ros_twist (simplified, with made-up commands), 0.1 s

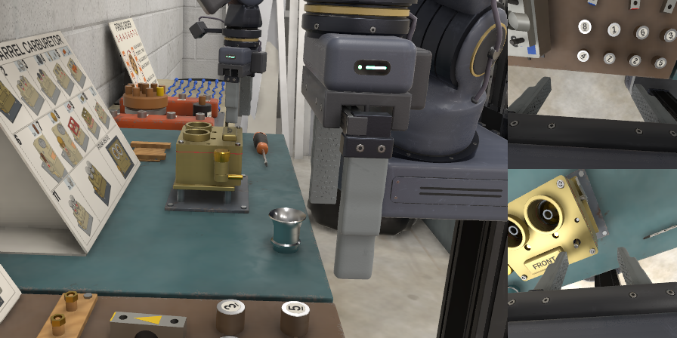R 324 -91 918, 0 0 -100, -31 -95 0, 66. L 260 587 988, 0 0 -100, 0 -100 0, 110. Base. Camera 331 936 1128, -4 -95 -30, -100 3 5

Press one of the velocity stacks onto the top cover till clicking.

right_twist: {linear: {x: 0.000, y: 0.002, z: 0.007}, angular: {x: 0.00, y: 0.00, z: 2.00}}
right_gripper: {position: 0.066}
left_twist: {linear: {x: 0.000, y: 0.000, z: 0.000}, angular: {x: 0.00, y: 0.00, z: 0.00}}
left_gripper: {position: 0.110}
cmd_vel: {linear: {x: 0.000, y: 0.000}, angular: {z: 0.00}}
